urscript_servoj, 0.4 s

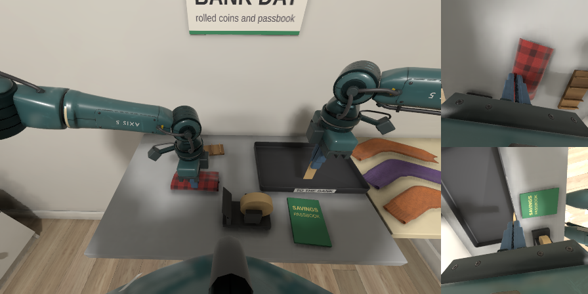R joints 109 51 -111 110 -81 81 -34, 432 -223 917, 0 -1 -100, -100 0 0, 1. L joints 95 28 -111 102 -89 71 -18, 432 90 819, -1 0 -100, 100 -1 -1, 5. Torso joints 335. Base. Camera 112 3 1268, 72 3 -69, 4 -100 0
servoj([1.8989, 0.8867, -1.9325, 1.9170, -1.4107, 1.4116, -0.5903]) # right
rq_move(252) # right
servoj([1.6557, 0.4816, -1.9408, 1.7719, -1.5464, 1.2317, -0.3088]) # left
rq_move(243) # left
set_torso([0.335])
set_base([0.000, 0.000, 0.0000])

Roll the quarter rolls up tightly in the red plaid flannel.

servoj([1.8987, 0.8862, -1.9324, 1.9161, -1.4103, 1.4118, -0.5921]) # right
rq_move(255) # right
servoj([1.6306, 0.4353, -1.9212, 1.6147, -1.5144, 1.2441, -0.4207]) # left
rq_move(237) # left
